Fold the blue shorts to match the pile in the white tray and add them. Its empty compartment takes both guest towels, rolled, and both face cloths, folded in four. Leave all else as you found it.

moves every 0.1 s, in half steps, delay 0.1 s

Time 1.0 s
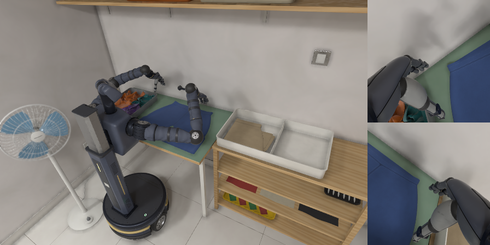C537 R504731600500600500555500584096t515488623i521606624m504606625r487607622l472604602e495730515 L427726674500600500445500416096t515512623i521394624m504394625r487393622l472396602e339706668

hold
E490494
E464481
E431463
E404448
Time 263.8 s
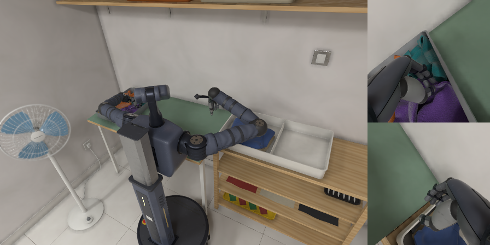C537 R524722566500600500506500600032t515524624i521570625m504570625r488571621l472572609e576696485 L374775680514598510449516415001t515461623i523444625m506446624r490459561l478460555e344710581

Lr500499497l501499498
Lt501491497i499505498m500505498l500499498
Lr500499497l500500498
Ll500499498
Lr500499498
Ll500499499
hold
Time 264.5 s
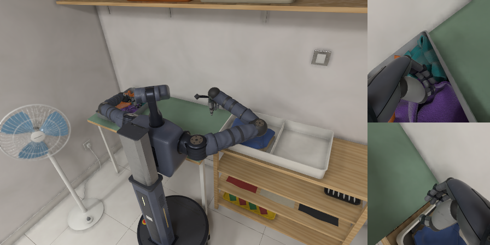C537 R524722566500600500506500600032t515524624i521570625m504570625r488571621l472572609e576696485 L374775680514598510449516415001t515461623i523445625m506446625r490457556l478458551e344710581

hold
L500494500
L500486498
L498476498
L498470498
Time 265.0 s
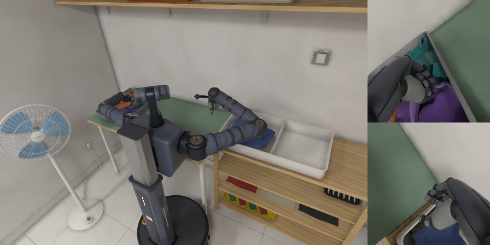C537 R524722566500600500506500600032t515524624i521570625m504570625r488571621l472572609e576696485 L374773680514598510449516415001t515461623i523445625m506446625r490457556l478458551e344710580

L500470498502500498500
L500472496
L498470496
L498470498
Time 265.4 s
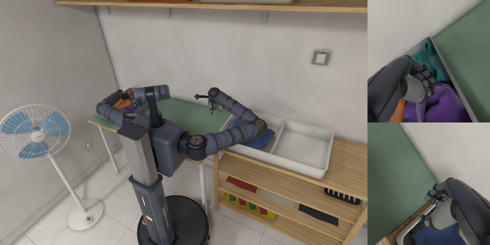C537 R524722566500600500506500600032t515524624i521570625m504570625r488571621l472572609e576696485 L374767679515598511449517416001t515461623i523445625m506446625r490457556l478458551e342708579

L498476498
L500484498
hold
hold
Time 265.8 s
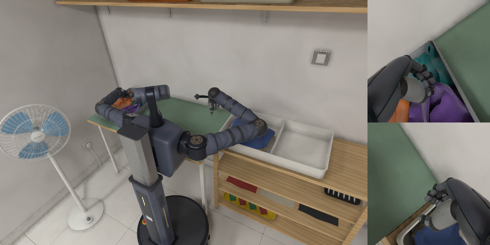C537 R524722566500600500506500600032t515524624i521570625m504570625r488571621l472572609e576696485 L374762679515598511449517416001t515461623i523445625m506446625r490457556l478458551e341707578

hold
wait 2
L498486498502498500500
L494472495502496500500
L489458493504494498500
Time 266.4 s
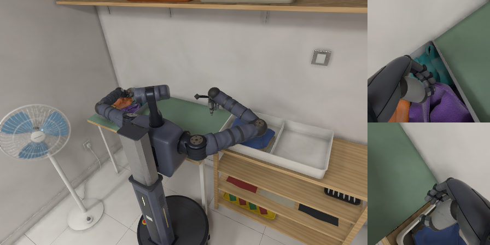C537 R524722566500600500506500600032t515524624i521570625m504570625r488571621l472572609e576696485 L373761679515598512450518415001t515461623i523445625m506446625r490457556l478458551e340706577

L489452491504492498500
L489446493504492500500
L491446493504492500500
L491448493504492498500
